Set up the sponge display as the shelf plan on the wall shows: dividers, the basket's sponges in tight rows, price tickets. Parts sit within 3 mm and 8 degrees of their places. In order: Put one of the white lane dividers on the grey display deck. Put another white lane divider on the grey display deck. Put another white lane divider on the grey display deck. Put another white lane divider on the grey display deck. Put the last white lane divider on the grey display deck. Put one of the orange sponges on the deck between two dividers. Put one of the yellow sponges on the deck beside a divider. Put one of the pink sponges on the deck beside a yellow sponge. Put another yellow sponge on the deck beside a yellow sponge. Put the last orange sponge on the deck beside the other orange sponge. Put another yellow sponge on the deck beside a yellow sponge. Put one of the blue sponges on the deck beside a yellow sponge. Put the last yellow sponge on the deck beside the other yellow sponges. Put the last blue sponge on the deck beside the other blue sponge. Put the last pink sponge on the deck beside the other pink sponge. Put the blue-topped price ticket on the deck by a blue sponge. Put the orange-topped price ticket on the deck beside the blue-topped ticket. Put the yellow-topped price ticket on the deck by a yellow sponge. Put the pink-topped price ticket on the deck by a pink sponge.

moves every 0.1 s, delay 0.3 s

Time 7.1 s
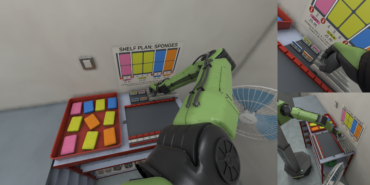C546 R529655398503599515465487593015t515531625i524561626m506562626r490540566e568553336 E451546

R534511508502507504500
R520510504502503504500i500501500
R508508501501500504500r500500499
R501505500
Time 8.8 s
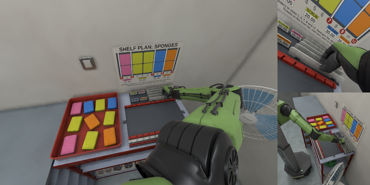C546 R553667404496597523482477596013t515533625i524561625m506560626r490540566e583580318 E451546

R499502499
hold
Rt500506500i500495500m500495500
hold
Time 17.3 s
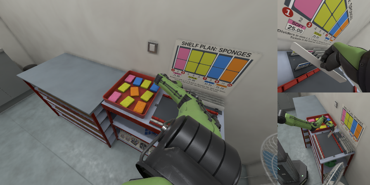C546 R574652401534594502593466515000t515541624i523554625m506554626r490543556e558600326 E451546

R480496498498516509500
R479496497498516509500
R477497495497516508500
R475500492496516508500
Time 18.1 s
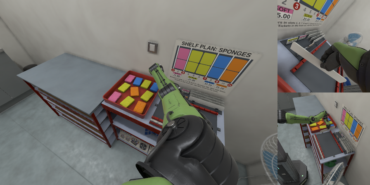C546 R555651397507599485595489470000t515541624i523554625m506554626r490543556e536594338 E451546

R480519485500505496500
R488522490504501493500
R494519493506499493500
R497512496505499495500
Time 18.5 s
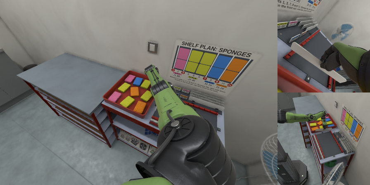C546 R543655389501597476589489456000t515541624i523554625m506554626r490543556e526591340 E451546

R498506498503499498500
R499503499
hold
R500501499501500499500
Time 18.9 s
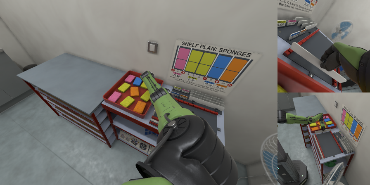C546 R541662387509598484588484455000t515541624i523554625m506554626r490543556e525599336 E451546

hold
R500500500500500500500
R500499500
hold
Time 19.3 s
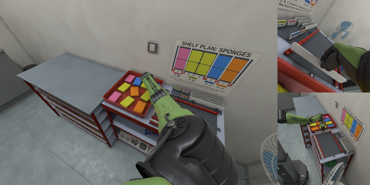C546 R541663386510598485588484455000t515541624i523554625m506554626r490543556e526600335 E451546

hold
R500502500501499500500
R500504500502498499500
R500505499502498499500
R500504499502498499500
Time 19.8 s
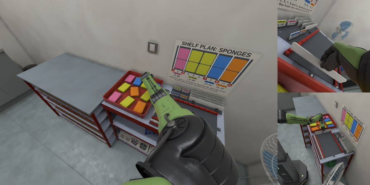C546 R540663386510598485588484455000t515541624i523554625m506554626r490543556e526600335 E451546

R500504500
R500504500
R500504500500500501500
R500504500
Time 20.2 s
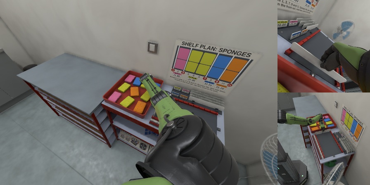C546 R541664386511598487589484457000t515541624i523554625m506554626r490543556e527603333 E451546

R500504500
R500503500
hold
hold
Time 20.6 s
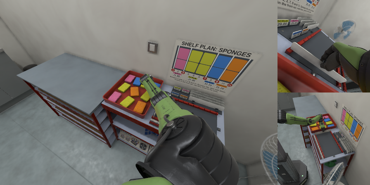C546 R541666386511599488589485458000t515541624i523554625m506554626r490543556e526603333 E451546

hold
R499503500500500500500t501512496i499495498m499493496
R499505499
R500506499501500500500
R500506500t500509497i500496499m500495498
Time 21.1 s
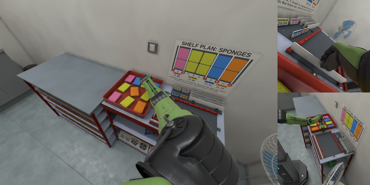C546 R541667386511599488589485458000t515541624i523554625m506554626r490543556e526603333 E451546

R500504499500500501500t500503499i500499499m500498499
Rt500499500i500501500m500501500
Rt500498500i499502500m500502500
Rt500497500i500503500m500503500
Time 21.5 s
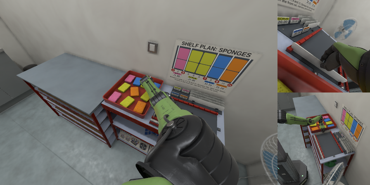C546 R541669386510599489589486458000t515540624i524554625m506553625r490543556e525603333 E451546

Rt500496500i500504500m500504500
Rt500495500i500504500m500505500r500498504
Rr500499505
Rr500499506
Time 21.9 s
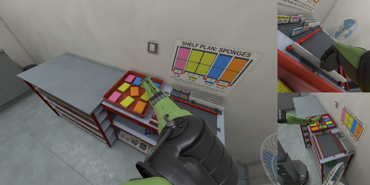C546 R541670386510599488590486458003t515538624i523556625m506556626r490543556e525603333 E451546

Rr500499506
R499498500
R499490500499500499500r500499503
R500482500498500499500
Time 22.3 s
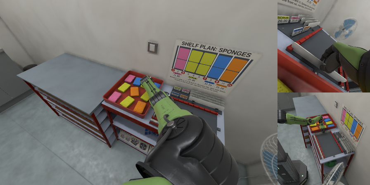C546 R541670386510599489590486458012t515533624i523560625m506561626r490542561e525603333 E451546

R501479501496501501500r500500501
R501482501494502503500
R500488501
R500496500498501501500
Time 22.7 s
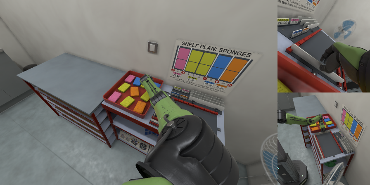C546 R541666386511599487589485458012t515533624i523560625m506561626r490540565e526602333 E451546

hold
hold
B499500500
B490500498
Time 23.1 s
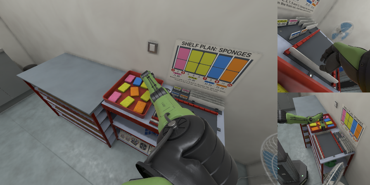C546 R541661387508598481589485457012t515533624i523560625m506561626r490540566e525599336 E451546

B475500494
B462500490
B458501487
B464501489
